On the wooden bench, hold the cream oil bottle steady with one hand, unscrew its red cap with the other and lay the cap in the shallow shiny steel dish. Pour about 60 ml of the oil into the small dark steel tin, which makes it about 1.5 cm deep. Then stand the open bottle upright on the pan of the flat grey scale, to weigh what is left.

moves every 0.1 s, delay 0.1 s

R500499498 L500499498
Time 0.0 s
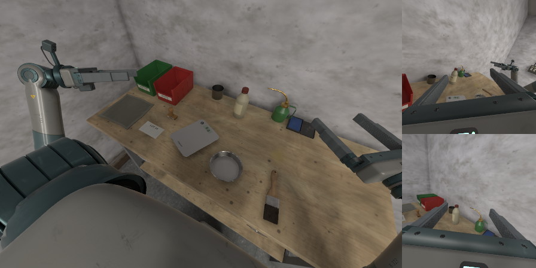C552 R596576327483507598599503517128e604643217 L442567369598507519520456412128e379622296

R500497498 L500496498
R501490498e500491501 L500489498e500491501
R501480499e500482501 L501480499e500481501
R501472498e501473502 L501471499e500473501
R500468498e503471504 L501467498e498470502
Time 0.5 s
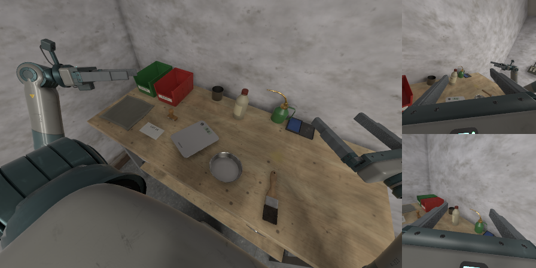C552 R596575327483507598599503517128e604644217 L442566369598507519520456412128e379623296

R500469498e503472503 L500468498e498471502
R500472499e501473502 L500472498e500473501
R500477499e497476497 L500477498e502476499
R500484498e495482494 L500484498e503482497
hold
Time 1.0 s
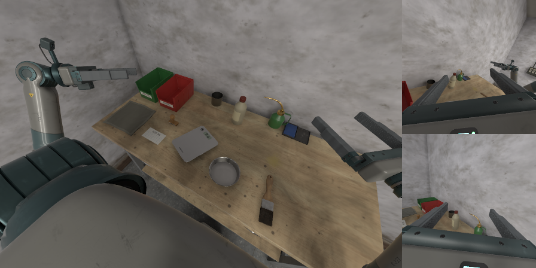C552 R596575327483507598599503517128e604643218 L442566369598507519520456412128e379622296

hold
hold
hold
hold
hold
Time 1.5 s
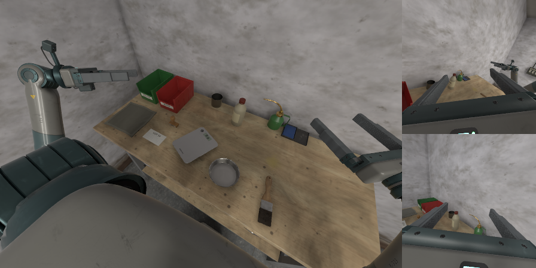C552 R596576327483507598599503517128e604643217 L442567369598507519520456412128e379622296

R497504506497502501460 L509505500501500501500
R492510516493504503460 L519512504502499502500
R487516527489506504460 L531522509502499503500
R485521532485508506470 L539528513503498505500
R484522533483510506500 L545533514503497506500
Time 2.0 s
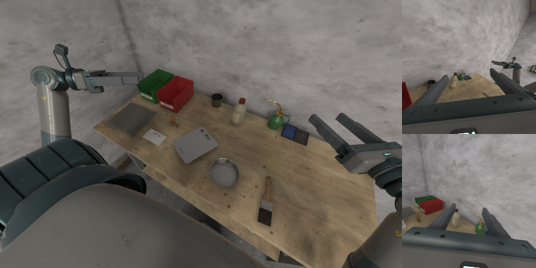C552 R592581335489518598599509510058e600643229 L451574372597510520523459412128e382625296

R484522532482511507500 L548535514504497507500
R484520529481511507500 L550536513505497507500
R484520528481511507500 L550536514505497508500
R485519526481511507500e493478551 L550537515505496509500
R485519525481511507500e507472544 L550537516505496509500
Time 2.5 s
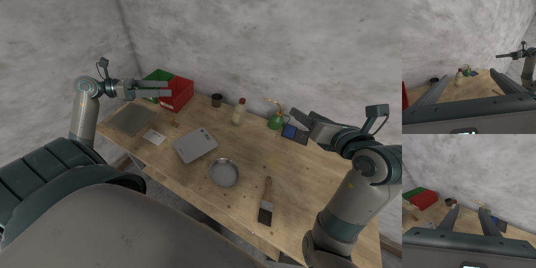C552 R585591349501544590598519489058e591638254 L473590379595519526531468410128e389630298

R486518523481511507500e518467540 L550538516506496509500
R487518522481511507500e519464539 L550537515506496510500
R487518522481511507500e517463538 L549537515506496510500
R486518522481510507500e513461537 L548537516505496510500
R485517522481510508500e510461536 L548537516505496509500e536515513
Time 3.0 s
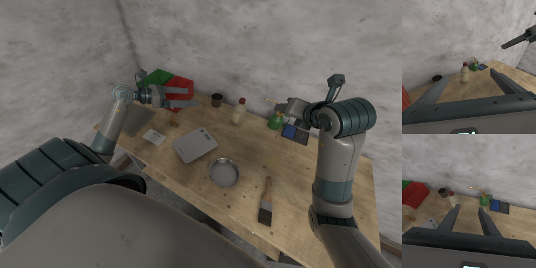C552 R579598359509567574592522469058e597626267 L492605386590529532539479410128e396633303

R485517521481510508500e507460535 L548537516505496509500
R485517521481511508500e504460534 L549538516506496509500
R485517521481511507500e500460533 L548537516505496508500
R484517522482510507500e497459532 L548538516505496508500
R484517522482510507500e495458531 L547538516504497507500
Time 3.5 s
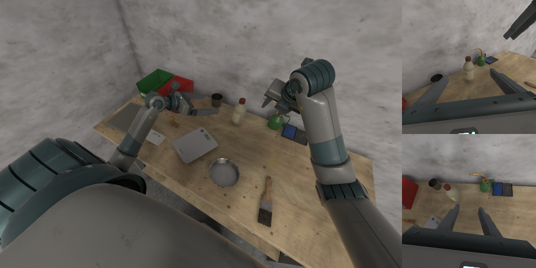C552 R572607369511586549583519448058e599608283 L513622394584537540546492411128e412640307

R483517523482510508500e491457531 L548538517504497507500
R482517524482511508500e487455531 L546537517503498506500
R480518526482511508500e480453532 L542535515502498504500
R479518527482510507500e474450531 L536530513
R480518526484509507500e469450530 L528525510
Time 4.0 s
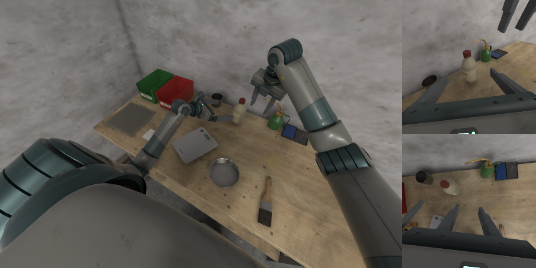C552 R564615380507598520571509430058e594589296 L533638402579542544549500413128e431645310

R481516524486508506500e464450527 L520519507
R484513521490507505500e462457523 L512511503
R487510517493505504500e459465520
R492506510
R496503504499501501500
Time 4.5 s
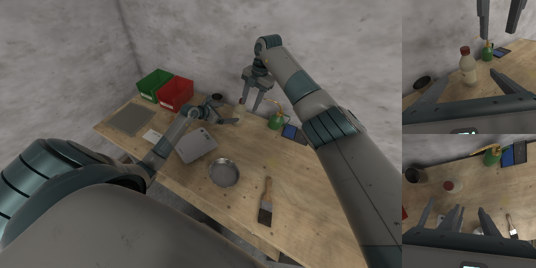C552 R557622391501600500562499421058e576567308 L540645405579542545549500413128e439646310

hold
hold
L501499499
R500499498501501500500 L501499500
R499499498501509500500 L506502502
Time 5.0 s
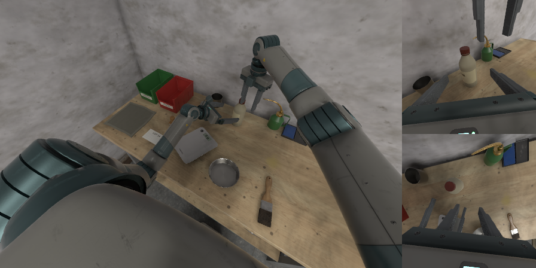C552 R556623392501600500562499421058e575566309 L540645405579542545549500413128e439646310

R500499498500519500500 L512506506
R500499498500532500500 L521512510
R501499498500543500500e497495500 L527515514500500500495
R500499497501552500500 L531517517
R501498497501557500500 L533518518501500501495
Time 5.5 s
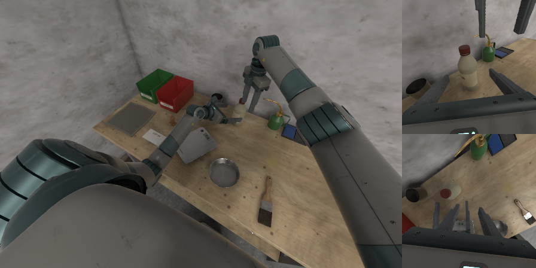C552 R556623392501600500525500403058e575567309 L548650409579542545549500413123e444645313

R500498497501559500500 L532517516
R500499497501559500500e496495503 L528514514500500500495
R500499497500555500500 L523511511500500500500
R501498497500549500500 L518508509500499500495
R500499497500539500500 L513506506
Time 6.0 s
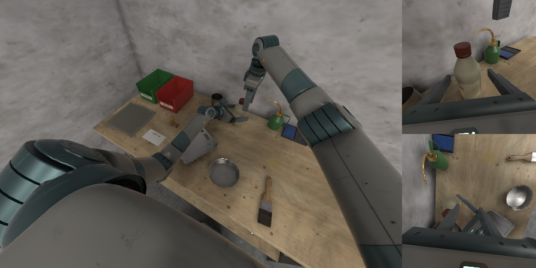C552 R556623392501600500442501419058e575567309 L560657417579542544549500413108e456643318

R500499497500528500500 L509503503500500500495
R500499498500516500500
L501500499500500500495
hold
R500498497501500500500 L500499498500500500495
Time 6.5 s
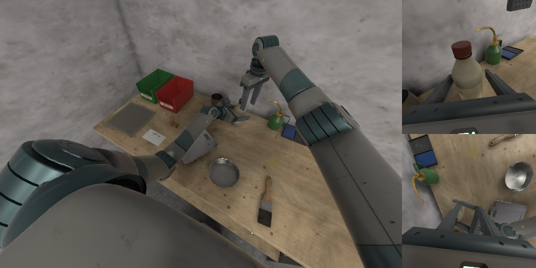C552 R556623392501600500418501442058e574567309 L563659418579542545549500413098e459641320

hold
L500498499500500500495
hold
L500498499500500500495
hold
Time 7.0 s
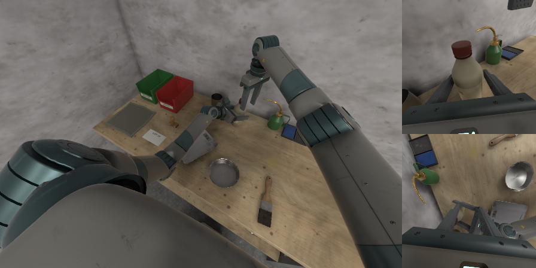C552 R556623391501600500418501442058e575567309 L563659418579542545549500413083e459641320

L500499498501500500495
hold
L501499498500500500495
hold
L501498499500500500495
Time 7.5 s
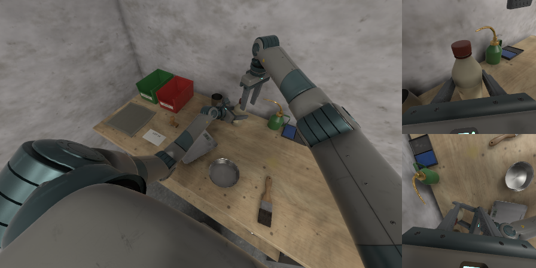C552 R556623391501600500418501442058e575567309 L563659418579542545549500413073e459642320

hold
L500499498500500501495
L500499498
L500499498500500500495
hold
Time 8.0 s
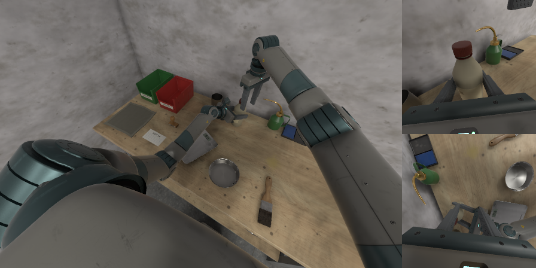C552 R556623391501600500418501442058e575567309 L563659418579543545549500413066e459641320

L500499498500500500495
hold
hold
hold
hold
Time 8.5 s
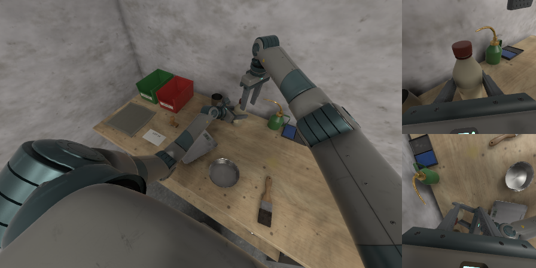C552 R556623391501600500418501442058e575567309 L563659418579542545549500413065e459641320

R500498497
R500498495
hold
R501498496
hold
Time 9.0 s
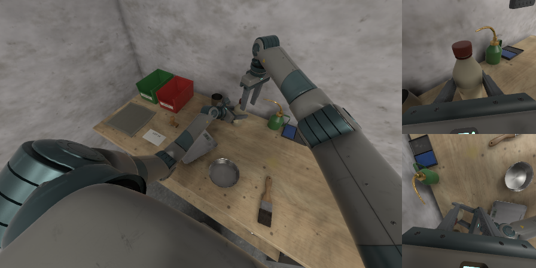C552 R556623391501600500418501442058e576568308 L563659418579542545549500413065e459641320

hold
hold
L500497494
L500495489
L500494481
L500493476
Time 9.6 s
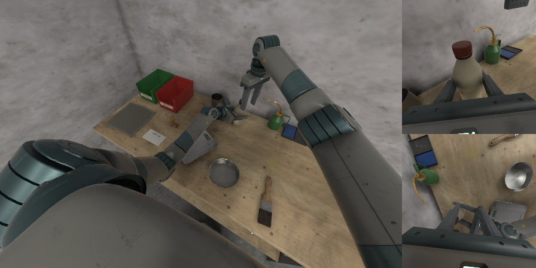C552 R556623391501600500418501442058e576568308 L563659416579543545549500413065e459642319

L500493470
L500495466
R500499497 L500496466
R500500498 L500499468e500511476
R500505499 L500500474
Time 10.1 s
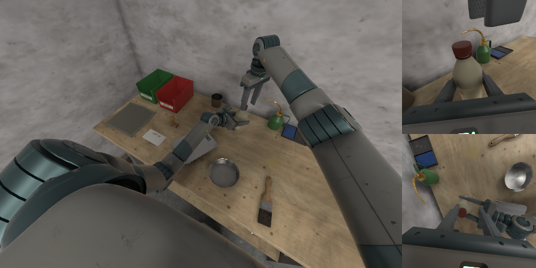C552 R556623391501600500418501442058e576568308 L563657403579543545549500413065e457647310

R500511500 L500501479
R500518500 L500501485
R500521500500500501500 L500502489
R500521499
R500518498
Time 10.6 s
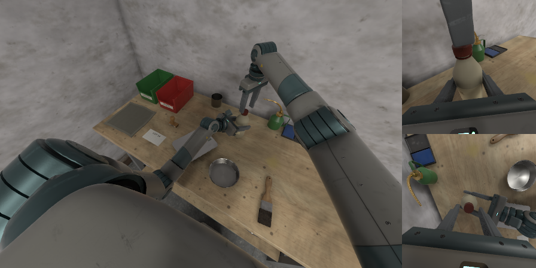C552 R556630392500600500418500442058e574570308 L563659396579542545549500413065e456650302

R500514497500501500500
R500509497 L500498498
R500505498 L500498498
hold
hold
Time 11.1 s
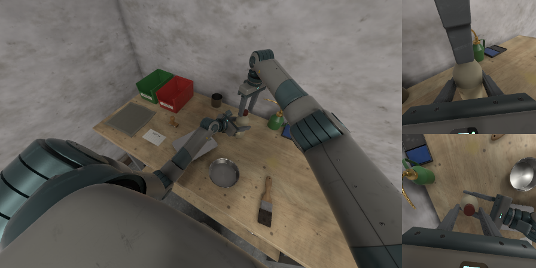C552 R556635392500600500418500443058e573572308 L563659396579542545549500413065e456650302

hold
hold
hold
L500497497
hold
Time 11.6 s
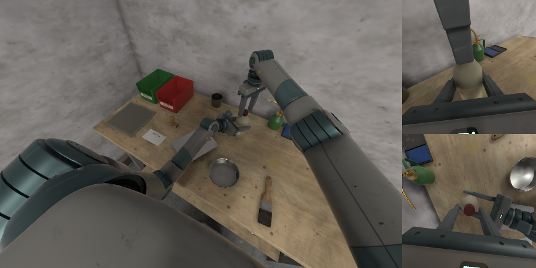C552 R556635392500600500418500443058e573572308 L563659396579542545549500413065e456650302

L501497497
hold
hold
L500498498
R500498497
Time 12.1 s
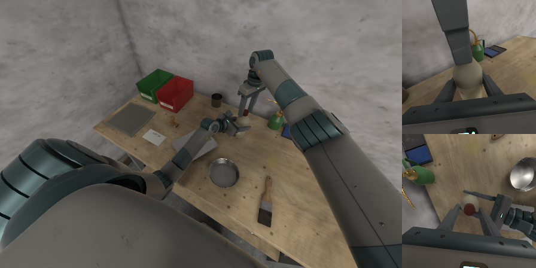C552 R556635392500600500418500443058e573572308 L563658395579542545549500413065e456650301

R500498497500500500494
R499498497
R499498497500500500494
hold
R500498497500500500494
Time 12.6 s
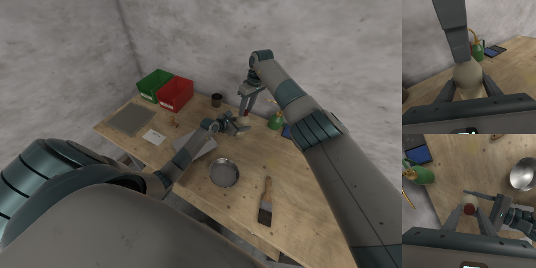C552 R556635392500600499418500443046e572572308 L563658395579542545549500413065e456650301

hold
R500498497500500500494
hold
R500499497501500500494
hold
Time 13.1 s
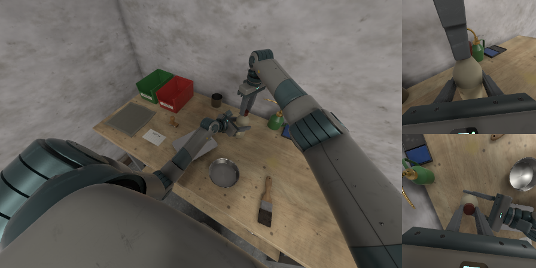C552 R556634392501600499418500443033e572572308 L563658395579542545549500413065e456650301

R501499497500499500500
R501499497500491500500
R500498497500480500494
R500498497500465500500
R501498497500452500500
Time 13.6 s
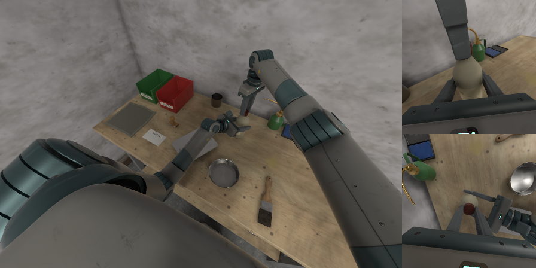C552 R556634392500600499425500433032e573572308 L563659396578543547551500414065e458650300

R501499497500442501500
R500499497500437501500
R500498498500435500500
R501498498500435500500
R501498497500436500500
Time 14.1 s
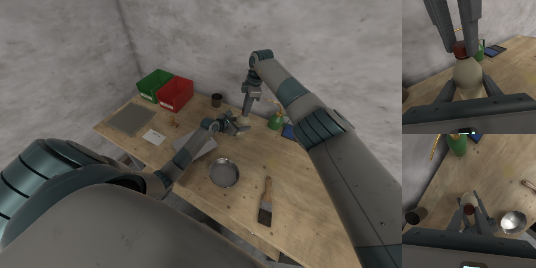C552 R555634392500600499505499400032e574570308 L563659395579543544549500413065e457650302

R501498497500436500500e496497502
R501498498500435500500
R501498498500435500500
R501498498500435500500
R501498498500435500500
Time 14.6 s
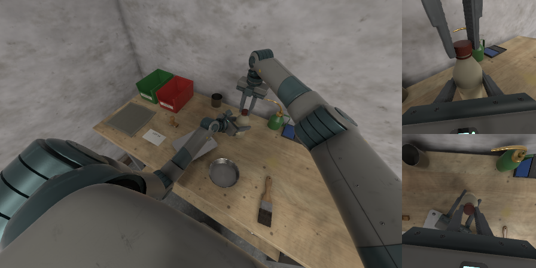C552 R556634392501600499586499449032e575568308 L563659396579543544549499413065e457650302

R501498498500435500500
R500498498500435500500
R500498498500435500500
R500498498500435500500
R500498499500435500500
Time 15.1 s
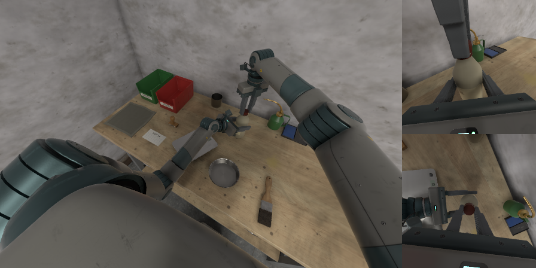C552 R556634391500600499590500544032e576566308 L563659396579542544549499413065e456650302

R499498498500435500500
R499499498500435500500
R499499498500435500500e494499500
R499499498500435500500
R499498498500435500500
